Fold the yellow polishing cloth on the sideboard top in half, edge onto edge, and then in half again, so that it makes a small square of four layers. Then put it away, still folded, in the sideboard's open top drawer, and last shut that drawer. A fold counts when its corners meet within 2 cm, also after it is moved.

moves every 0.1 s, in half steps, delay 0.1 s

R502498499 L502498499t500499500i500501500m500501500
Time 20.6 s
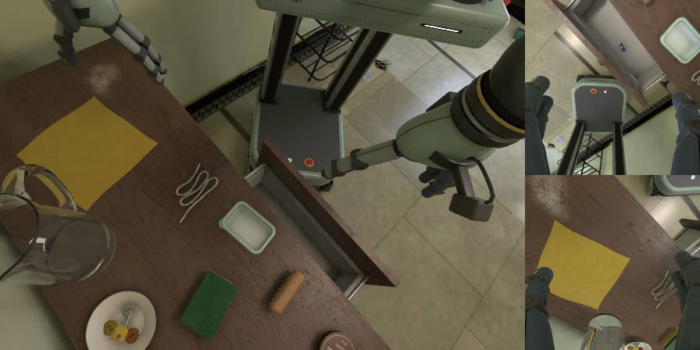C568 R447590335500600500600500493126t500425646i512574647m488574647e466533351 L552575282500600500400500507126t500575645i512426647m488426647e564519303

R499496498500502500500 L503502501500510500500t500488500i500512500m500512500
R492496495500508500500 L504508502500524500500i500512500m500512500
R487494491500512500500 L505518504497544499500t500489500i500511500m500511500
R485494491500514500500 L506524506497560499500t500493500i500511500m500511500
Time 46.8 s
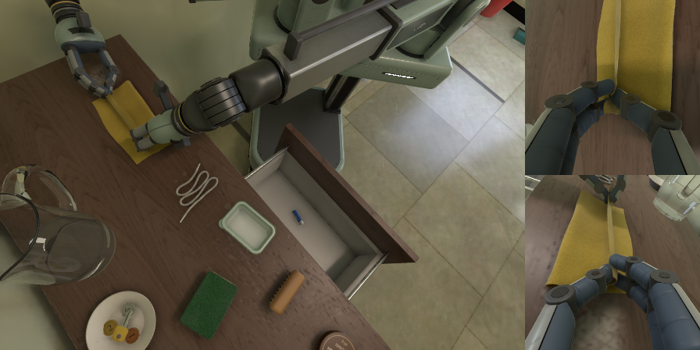C568 R425626349541546421430460441000t500495646i512505648m488505648e425596401 L452625317433573508564553555000t500506646i512494647m488495648e514581327

Rt500486499i500512499m500516499 Lt500516499i500485499m500484499
Rt500487500i500512500 Lt500512500i500488500
Li500494500
hold
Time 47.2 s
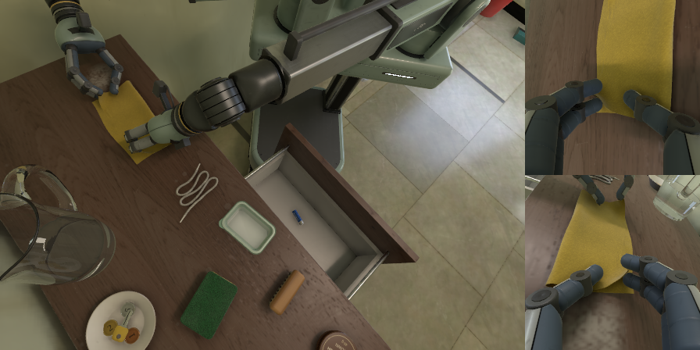C568 R425626349541546421430460441022t500480645i512518646m488520646e425596401 L453625317433573508564553555024t500521645i512480646m488481646e514581327

Rt500499500
R502496499
L502496499
R502494499 L502494499
R502492499 L502492499
R502488499 L502490499
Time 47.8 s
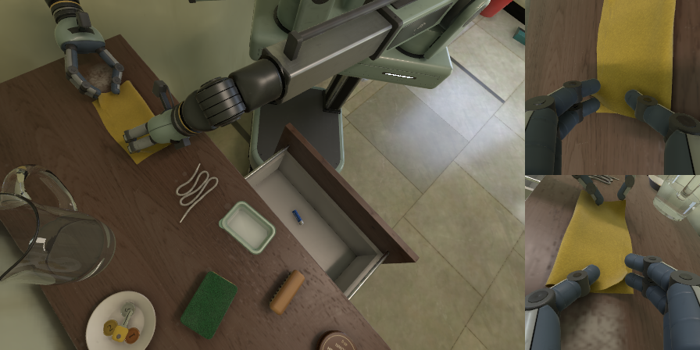C568 R425626349541546421430460441026t500478645i512521647m488521646e425596401 L453625317433573508564553555026t500522646i512479647m488479646e514581327

R502486499 L502488499
R502484499 L500484500
R502482499 L500480500
R503478501 L500476500
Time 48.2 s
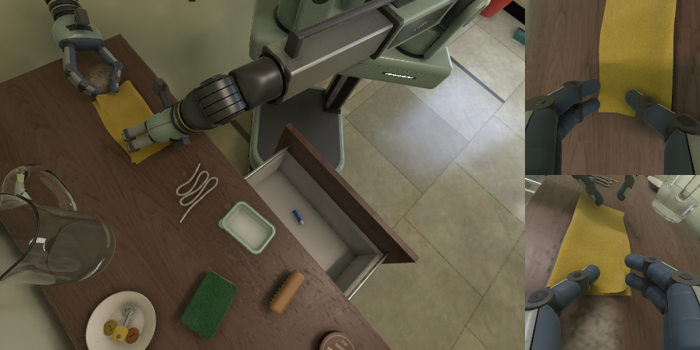C568 R425624349541546421430460441026t500478645i512521647m488521646e425594401 L453624317433574508564553555026t500522646i512479647m488479646e514580327

R503474501 L502472499
R501466502 L502466499
R500460500 L502462499
R502466499 L503468501
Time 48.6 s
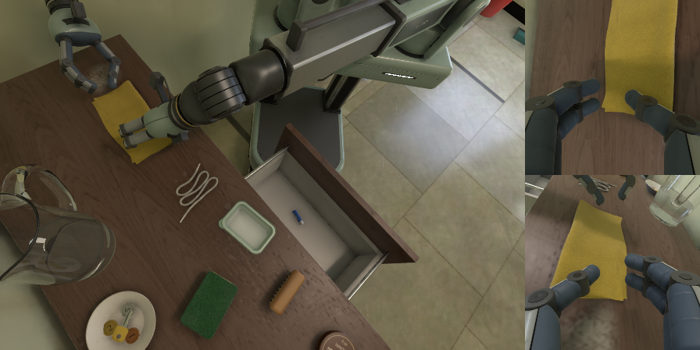C568 R425620349541546421430460441026t500478645i512521647m488521646e425591401 L452619317433573508564553555026t500522646i512479647m488479646e514576327

hold
R502490499 L502490499
hold
hold
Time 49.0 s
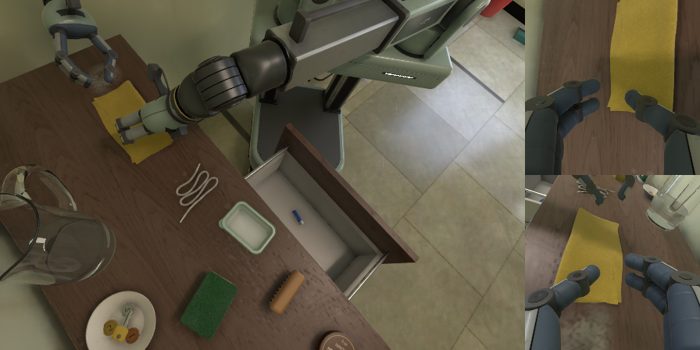C568 R425616349541546421430460441026t500478645i512521647m488521646e425588401 L453615317433574508564553555026t500522646i512479647m488479646e514573327

hold
R507498496507510496500t500491500i500509500m500509500 L521482496500502504500t500504500i500496500m500496500
R512498493516522492500t500479500i500521500m500520500 L544468498496504509500
R519498486526538488500t500475500i500525500m500525500 L570470529491508522500
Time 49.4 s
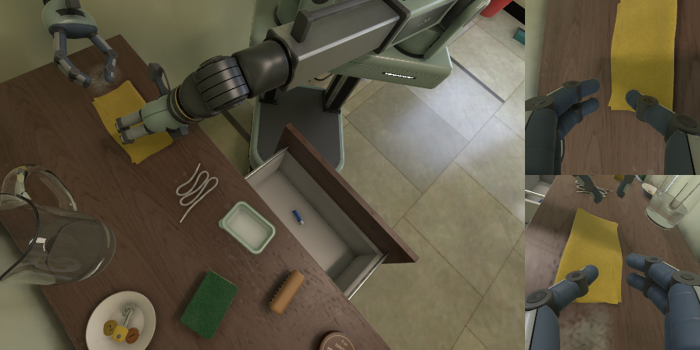C568 R425616349539547421428462442035t500473645i512525647m488525646e425588401 L454614317432573508564554555030t500524646i512477647m488477646e514572327

R523498483534548486500 L586484569485512536500
R523498481539556483500 L591500596481514545500
R525496480540560482500 L589506600481512545500
R525496480542560481500 L575506585484510538500
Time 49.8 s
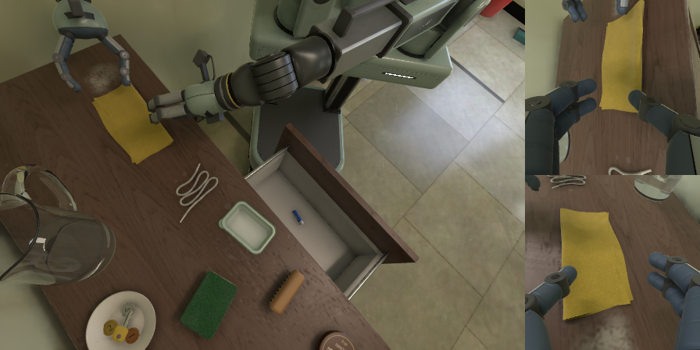C568 R427617347524558422413477456077t500452645i512546647m488546647e437582399 L465611326421561507557568547034t500526646i512475647m488475646e533576337

R527496479542560481500i500501500 L558504565489508531500
R524498478543560482500 L535502537493506519500
R523498476543560482500
R523498476542562483500 L505498504
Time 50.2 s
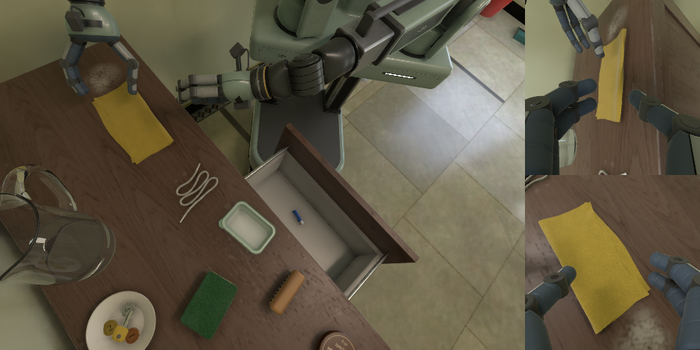C568 R431617343506574433401495485079t500451645i512547647m488547646e451575391 L476612338411545507544581538034t500526646i512475647m488475646e550585349

R523498476540562482500
R525498475542562481500
R523498476542560481500
R523498476542560481500
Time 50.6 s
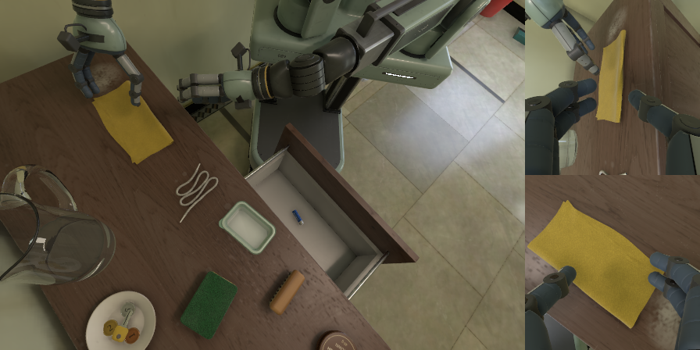C568 R434618340495589454402505521079t500451645i512547647m488547646e460568379 L476612339411544507543582538034t500526646i512475647m488475646e551585350

R522498474542560481500
R522498474540560482500
R520500476540558484500
R516510480535550485500
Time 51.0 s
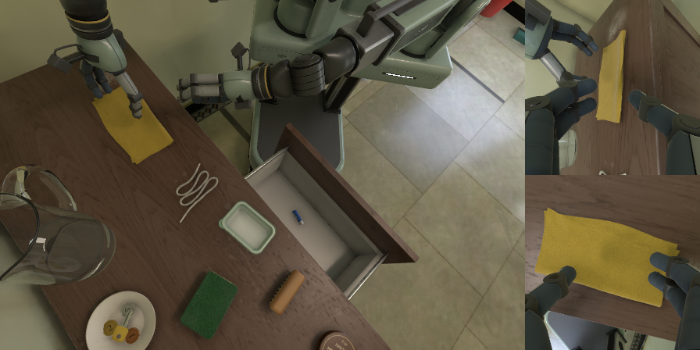C568 R438618336494598483419505559079t500451645i512547647m488547646e462564363 L476612339411544507543582538034t500526646i512475647m488475646e550585350

R514522484530542488500
R510536489518526491500
R506542494510514496500
R503532498
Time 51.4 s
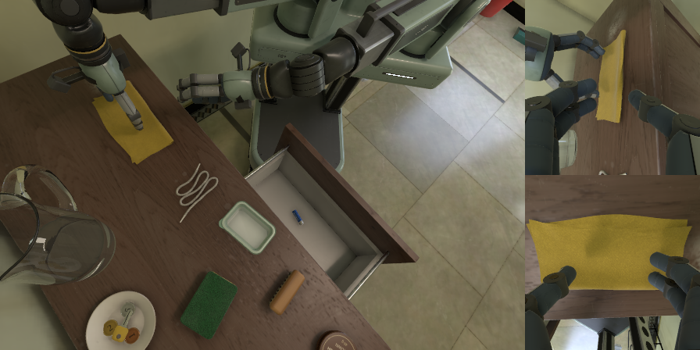C568 R441622334499600499435499576079t500451645i512547647m488547646e461565350 L476612339411544507543582538034t500526646i512475647m488475646e550585350

R502518499502502499500
hold
hold
hold
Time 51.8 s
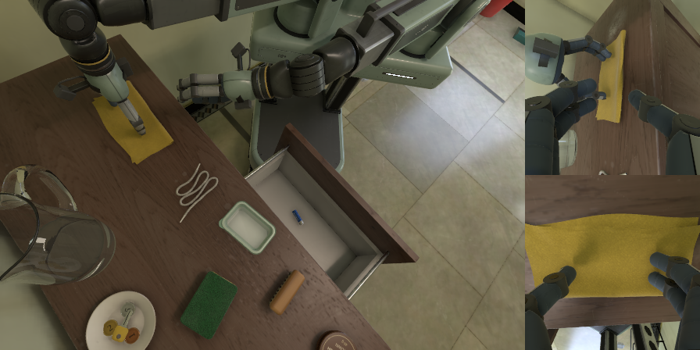C568 R441626334499600501436499577079t500451645i512547647m488547646e460569349 L476612339411544507543582538034t500526646i512475647m488475646e550585350

hold
R502504499
R502510499
R502512499
R502510499
R501508502
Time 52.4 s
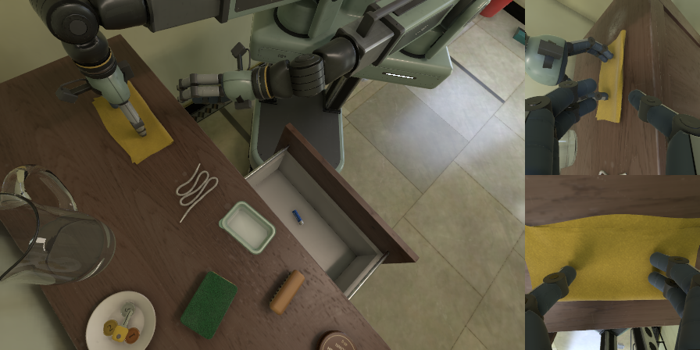C568 R441628334499600501436499577079t500451645i512547647m488547646e460570349 L476612339411544507543582538034t500526646i512475647m488475646e550585350

hold
R501504502
R502502499
R503502501500496500500
R501502502500490500500
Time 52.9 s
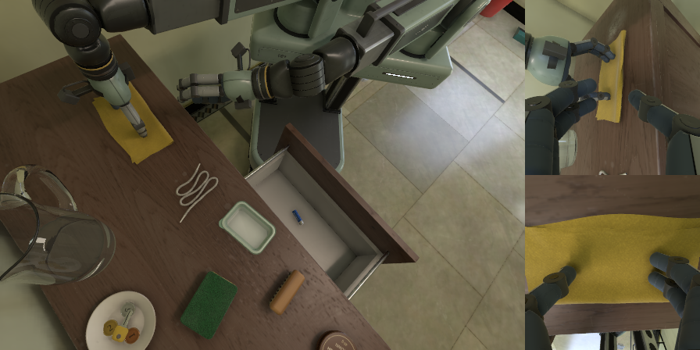C568 R441629334499600501436499577079t500451645i512547647m488547646e460571349 L476612339411544507543582538034t500526646i512475647m488475646e550585350

R503502505500480500500
R503502508500470500500i500501500m500501500
R503502512500464500500
R503502512500460500500
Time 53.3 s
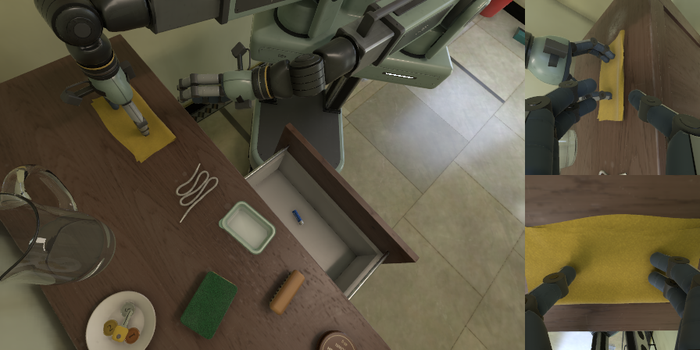C568 R441629335499600501429499570079t500451645i512548647m488547646e461571350 L476612339411544507543582538034t500526646i512475647m488475646e550585350

R504502514500460500500t500499500
R504502514500458500500
R504500514500458500500
R503500512500458500500m500501501
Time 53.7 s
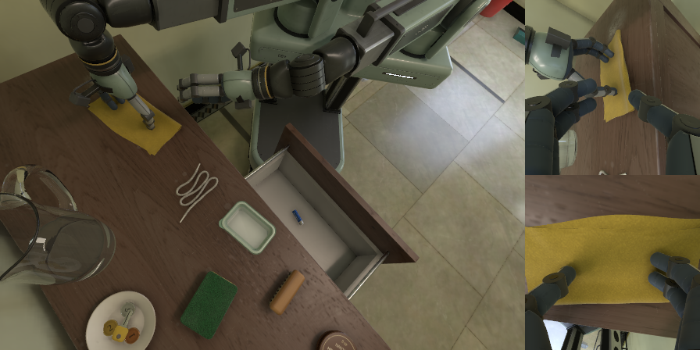C568 R441629337499600500416499555080t500451645i512548647m488547646e461571352 L476612339411544507543582538034t500526646i512475647m488475646e550585350

R503502512500458500500
R503502512500458500500m500502501
R503502512500458500500
R503502512500458500500m500502500
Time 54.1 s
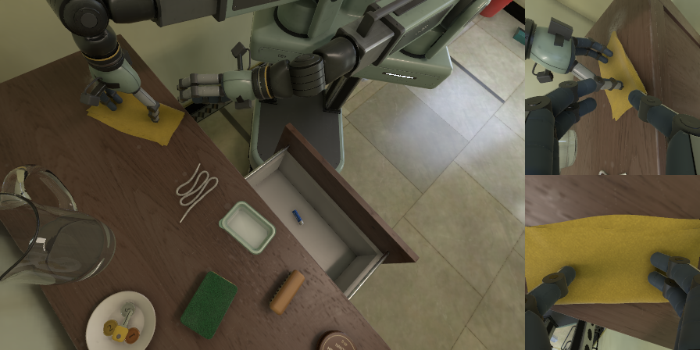C568 R442629339498600500405499530080t500451645i512548647m488547647e462571355 L476612339411544507543582538034t500526646i512475647m488475646e550585350

R504502514500458500500t500500501
R504502514500458500500m500502500
R504502514500458500500
R503502512500458500500m500502500
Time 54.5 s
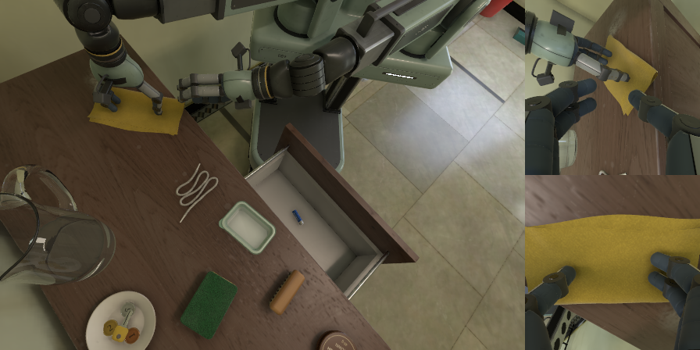C568 R442629341498600500400498506080t500451646i512548647m488548647e463571357 L476612339411544507543582538034t500526646i512475647m488475646e550585350

R503502512500456500500
R504502514500456500500
R504502514500458500500t500499500
R504502514500458500500
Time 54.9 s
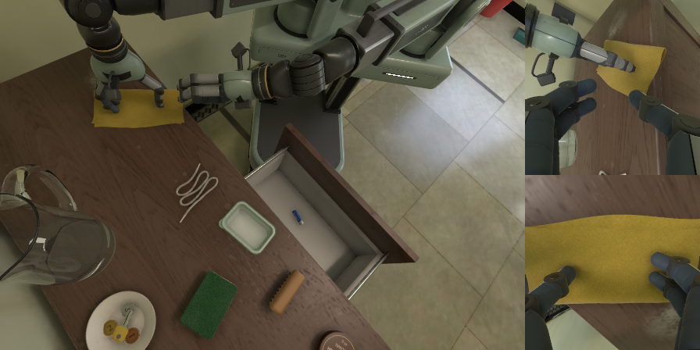C568 R443629344499600499402499482080t500451646i512548647m488548647e463571359 L476612339411544507543582538034t500526646i512475647m488475646e550585350

R503502512501458502500
R504502514501458502500t500499499m500502499
R504502514500458500500
R504500514500458500500
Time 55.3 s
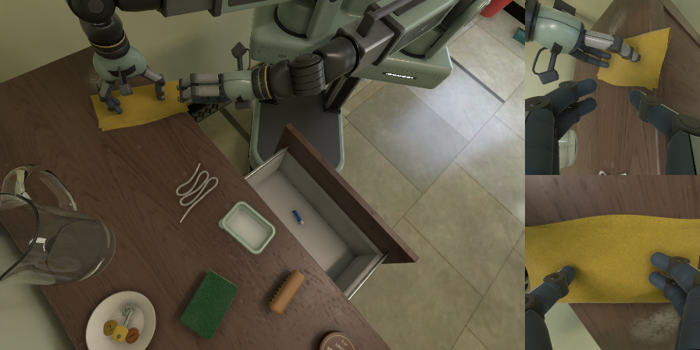C568 R443629346499600499408499461080t500451646i512548647m488548647e464571361 L476612339411544507543582538034t500526646i512475647m488475646e550585350

R506500513500458500500i500499500m500499500
R505502511500462500500i500499500
R504502510500470500500
R502502506500478500500
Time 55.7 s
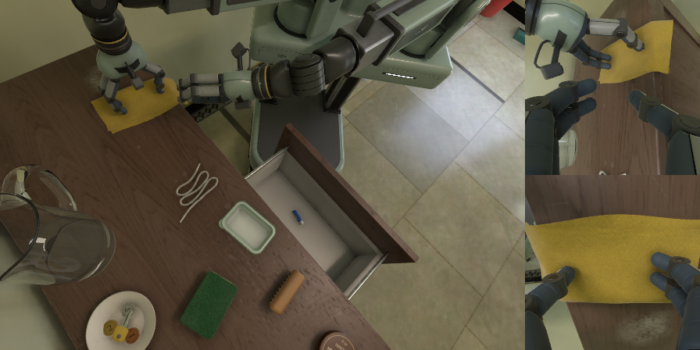C568 R444629348499600499421499438081t500451645i512548646m488549646e464571363 L476612339411544507543582538034t500526646i512475647m488475646e550585350

R502500503i500499500
hold
Rt500500501m500499501
Rm500498501
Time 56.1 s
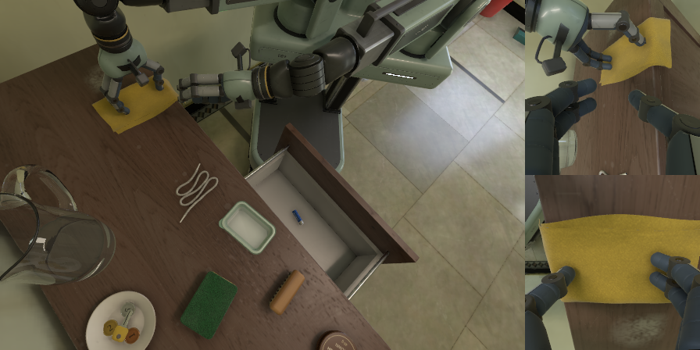C568 R444629349499600499428499431081t500450645i512548646m488549646e464572364 L476612339411544507543582538034t500526646i512475647m488475646e550585350

hold
R502502499
hold
hold
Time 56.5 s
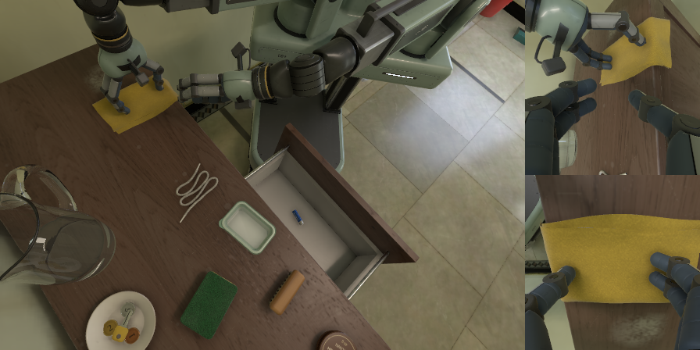C568 R444629349499600499428499431080t500451646i512548646m488548647e464571364 L476612339411544507543582538034t500526646i512475647m488475646e550585350

hold
R502490499m500498500 L496506524500504504500t500504500i500496500m500497500
R503476501t500505500i500494500m500494500 L491514550499510510500t500506500i500494500m500494500
R505452504496498500500t500511500i500488500m500489500 L487524581500514514500t500505500i500495500m500495500
R506436510487494501500t500511500i500488500m500489500 L485534597496516519500
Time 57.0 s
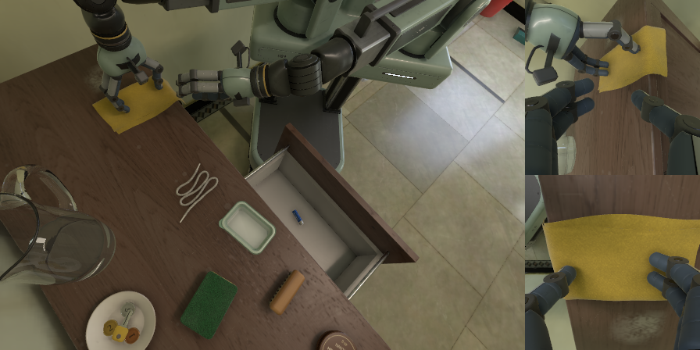C568 R444627349500600499428499431075t500453646i512545646m488545647e464570364 L475614344409541510542583536042t500530646i512471647m488471646e550587352

R512444526468486501500t500508500i500488500m500488500 L479556591487516527500
R517466542448480500500t500509500i500495500m500495500 L478576570479512534500
R523486552436472496500t500504500i500495500m500495500 L481584541475506535500
R523494556433468490500t500505500m500497500 L483580518476502529500
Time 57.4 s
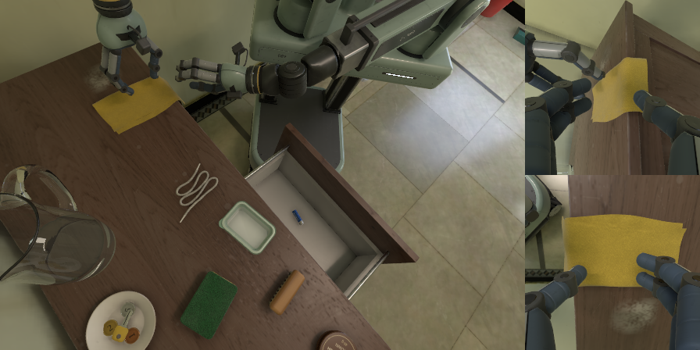C568 R446619353501598478434484427052t500465646i512533647m488534647e467565375 L471623359405527516530592526045t500532646i512470647m488470646e550600361

R521498555432464486500t500503499i500496500m500496499 L487570501479498523500
R520500554431462484500t500501500i500499500m500499500 L490558495483498518500
R520500551429464488500t500501500m500499500 L496538493
R522500550426466492500 L500518496494500506500
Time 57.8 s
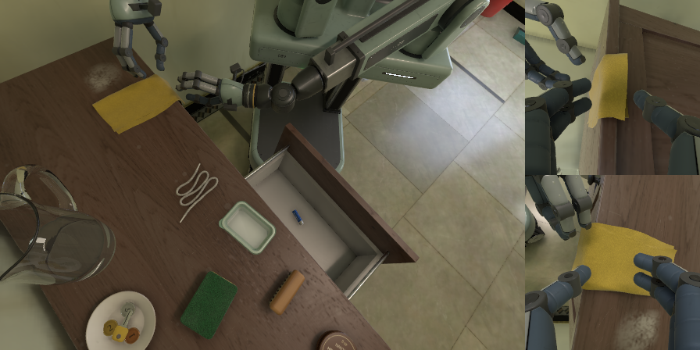C568 R450619362516581443447459426046t500468646i512530647m488531647e465572399 L469635359402516512517597515045t500532646i512470647m488470646e549616364

R522500550425472497500
R522500550424476503500
R525502551423484508500
R525508548421488514500
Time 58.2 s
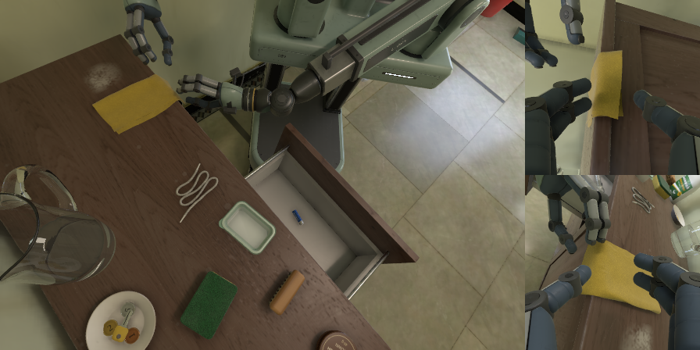C568 R454618370529549418458429443045t500468646i512531647m488531647e461586418 L469636359402514512516598513045t500532646i512470647m488470646e549619364

R526530531429492526500
R525554510436494538500
R520570494449500544500
R513574487463506542500
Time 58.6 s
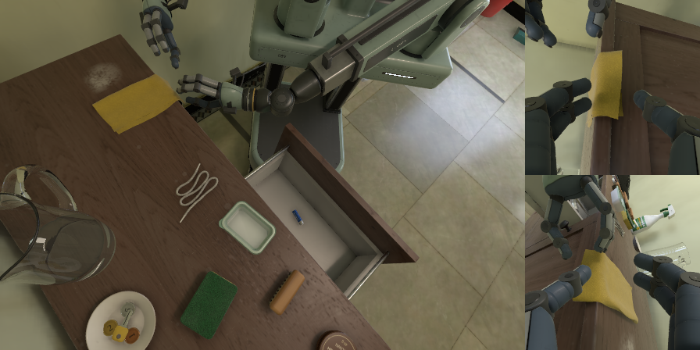C568 R457622375529519406470409472045t500468646i512531647m488531647e464604429 L469636359402514512516598513045t500532646i512470647m488470646e549619364

R503570486475506535500
R497564488481504526500
R496542490489500516500
R498522494
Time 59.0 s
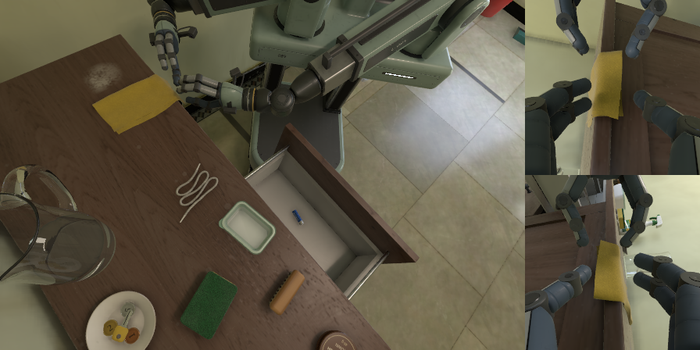C568 R458635373523504403491401493045t500468646i512531647m488531647e467620429 L469636359402514512516598513045t500532646i512470647m488470646e549619364

hold
hold
hold
hold
R493494493t500498500i500502500m500502500 L492498491t500502500i500497500m500497500
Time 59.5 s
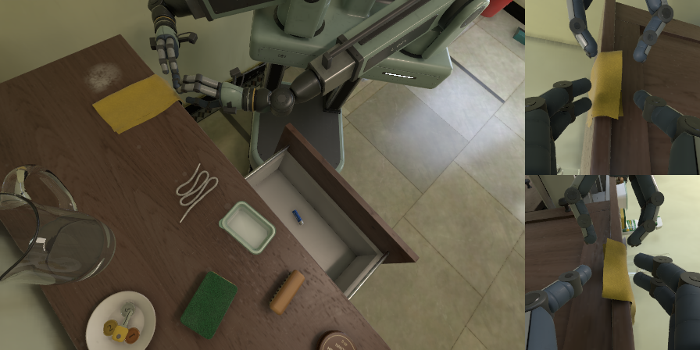C568 R458637372524504403494400494045t500468646i512531647m488531647e466623428 L469636359402514512516598513045t500532646i512470647m488470646e549619364

R483492485502502499500 L483498485
R474492478i500502500m500502500 L473498477t500502500i500498500m500498500
R472496475 L472498475
R476498477t500499500m500501500 L472498475
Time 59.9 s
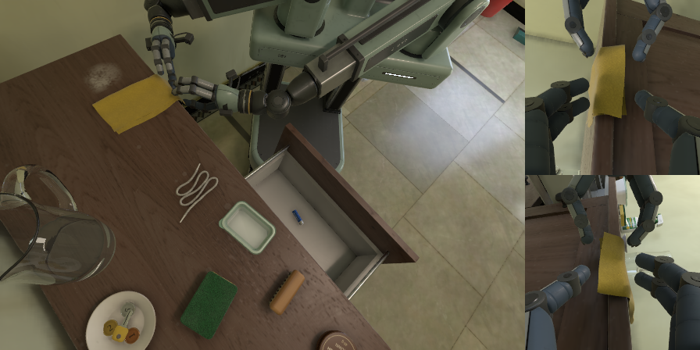C568 R455636370523505403493400494049t500467646i512532647m488532647e464623427 L466636356402514512516598513049t500533646i512467647m488467646e546619362

R481496481t500505500i500495500m500495500 L477496479t500495500i500505500m500505500
R488492489 L486494485
R497490495t500505500i500495500m500495500 L496490493t500495500i500505500m500505500
R506490501t500506500i500495500m500495500 L506490501t500495500i500505500m500505500
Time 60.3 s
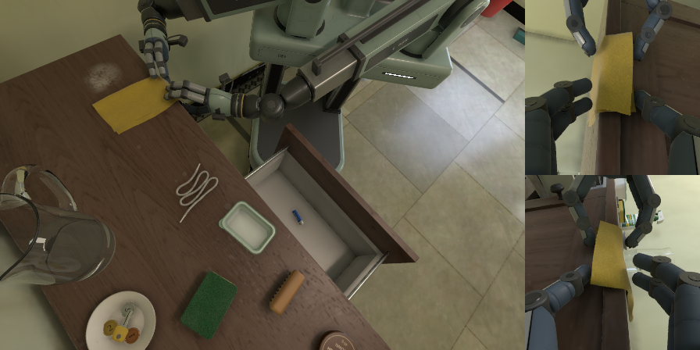C568 R452636367523505403493400494041t500470646i512529647m488529647e461623425 L462636353402514512516598513042t500530646i512471647m488471646e542619358

R510490505t500506500i500495500m500495500 L513490509t500495500i500505500m500505500
R513492509t500506500i500495500m500495500 L516492514t500495500i500505500m500505500
R514492510t500506500i500495500m500495500 L517492513t500495500i500505500m500505500
R514490510t500506500i500495500m500495500 L516490511t500495500i500505500m500505500
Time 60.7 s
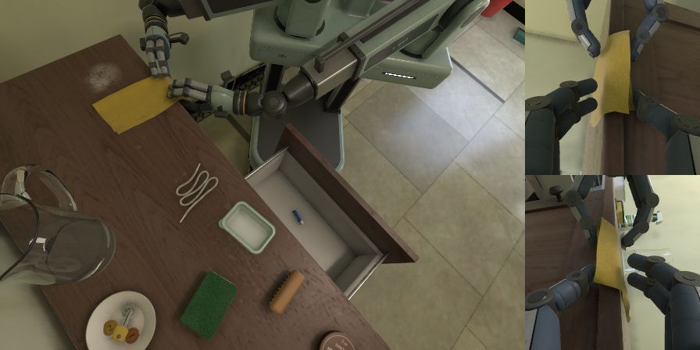C568 R453634368523505403493400494029t500477646i512523647m488523647e462621425 L464635355402514512516598513030t500524646i512477647m488477646e544618359

R513488509t500506500i500495500m500495500 L514488510t500495500i500505500m500505500
R509486506t500506500i500495500m500495500 L510484508t500495500i500505500m500505500
R507484503t500506500i500495500m500495500 L508484505t500495500i500505500m500505500
R503484501t500505500i500495500m500495500 L506484501t500495500i500505500m500505500
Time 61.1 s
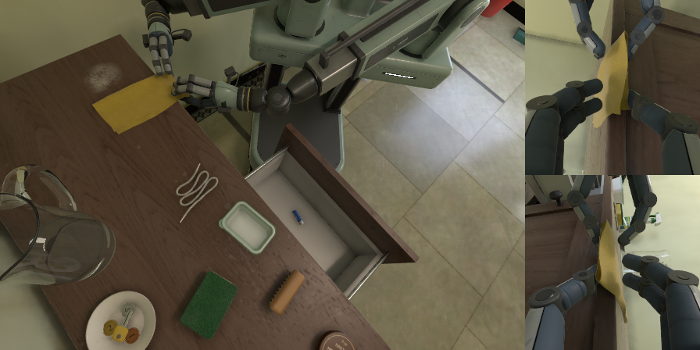C568 R455633370523505403493400494016t500484646i512518647m488517647e464620426 L466633356402514512516598513019t500518646i512482647m488482646e546617361

R502486499t500506500i500495500m500495500 L503488501t500495500i500505500m500505500
R502490499t500505500i500495500m500495500 L502490499t500495500i500505500m500505500
Rt500506500i500495500m500495500 L503494501t500495500i500505500m500505500
R502498499t500506500i500495500m500494500 Lt500495500i500505500m500505500
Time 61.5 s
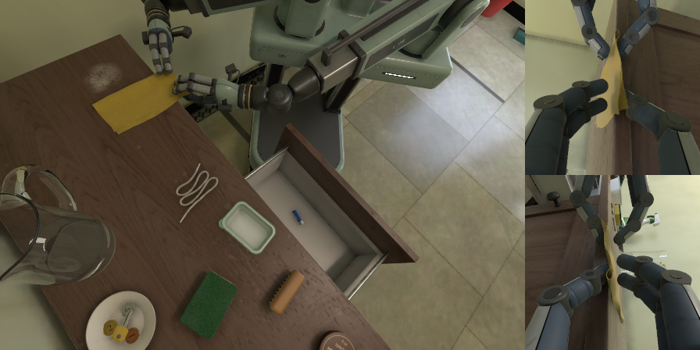C568 R455631370523505403493400494005t500490646i512513647m488513647e464618427 L466631357402514512516598513009t500513646i512487647m488487647e546615362

R503500501t500506500i500495500m500494500 L503500501t500495500i500505500m500505500
R503504501t500505500i500495500m500494500 L503502501t500495500i500505500m500505500
R503504501i500494499m500494499 L504504502t500495500i500506500m500505500
Rt500503499i500493499m500492499 Lt500494500i500506500m500505500
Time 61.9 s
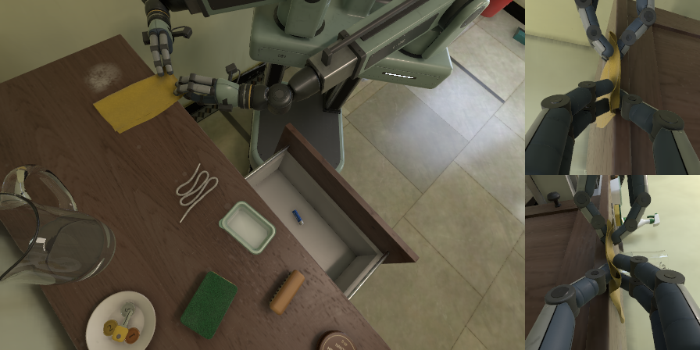C568 R455631370523505403493400494000t500495647i512509648m488508648e464619427 L466631357402514512516598513000t500507646i512493647m488493647e547615362

R502500499i500492499 Li500507499m500506499
Rt500504498i500494499m500495498 Lt500495498i500504498m500504498
Rt500509496i500495497m500494497 Lt500491496i500508497m500507497
Rt500512495i500493496m500492496 Lt500490495i500509496m500508497
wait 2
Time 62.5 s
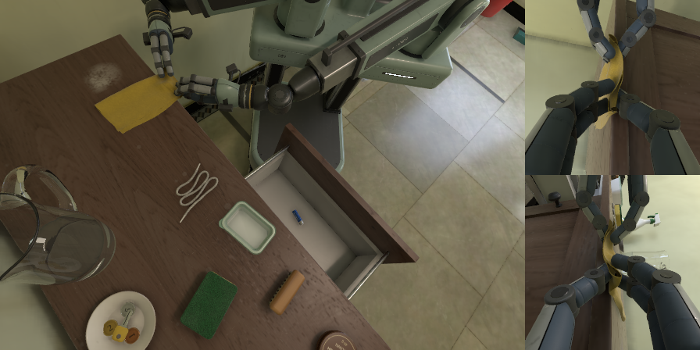C568 R455632370523505403493400494000t500494647i512507648m488506648e464619427 L466632357402514512516598513000t500506647i512494648m488494648e547615362

R502482499506500491500 L502480499507500493500
R501464497515500483500 L500460496515502486500
R495448492523500473500 L491440489521500477500
R486440485527500469500 L480436479523500473500
R471440473530500465500 L468438468522500472500
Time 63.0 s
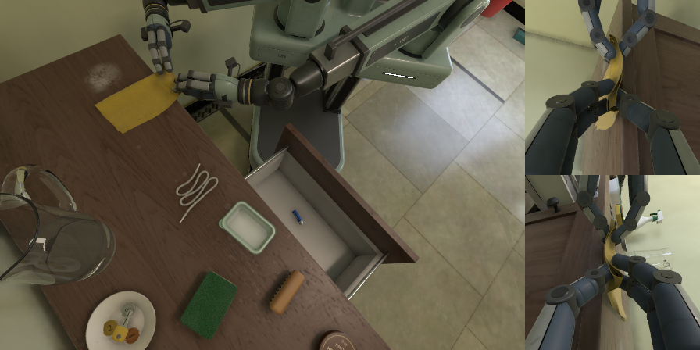C568 R455627370523510403485402487000t500494647i512507648m488506648e464613426 L466627357403520514523595520000t500506647i512495648m488494648e546609361

R458444463530500465500 L457446458523500473500
R450448454528500466500 L452452454522498474500
R447452453526502467500 L452456454521498477500
R453458456524502471500 L458462460517498482500
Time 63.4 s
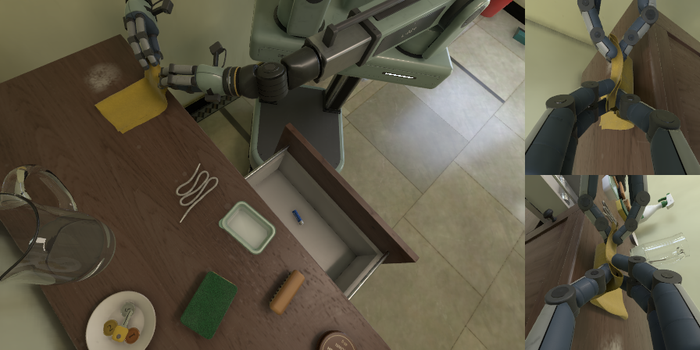C568 R449618364527522406466411470000t500494647i512507648m488506648e457601421 L459618351407533518537587532000t500506647i512495648m488494648e537595354

R462466465518502477500 L467470466514500484500
R477478479512500485500 L480480479
R491488489
hold
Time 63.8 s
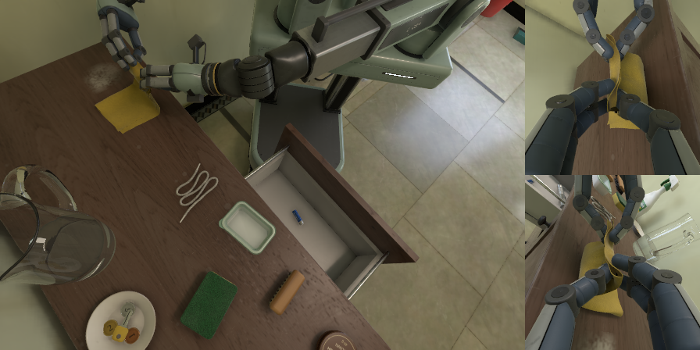C568 R441613358530529409453421460000t500494647i512507648m488506648e448593415 L453613345411541521546580539000t500506647i512495648m488494648e528587347

hold
hold
R493502493506500494500 L493504493506500494500
R485508484512500485500 L486508485513500487500
R477512474521500477500 L478516476518500479500
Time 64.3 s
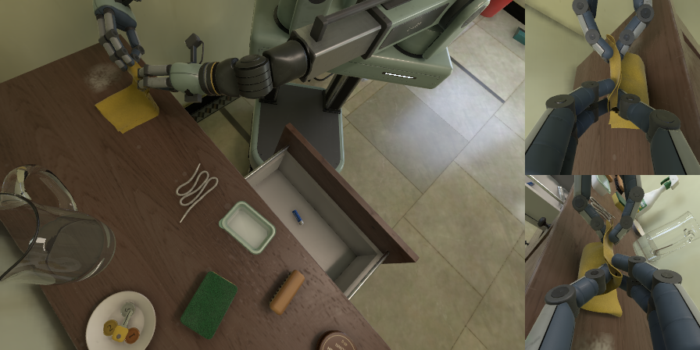C568 R441612358531529410452423459000t500494647i512507648m488506648e447593414 L453612345412542521547579540000t500506647i512495648m488494648e528587346

R471516469527500471500 L474522469520500476500
R466522465527502469500 L470528467522500474500
R462530462527502469500 L467532466521500477500
R460538463525502472500 L467536466518500479500
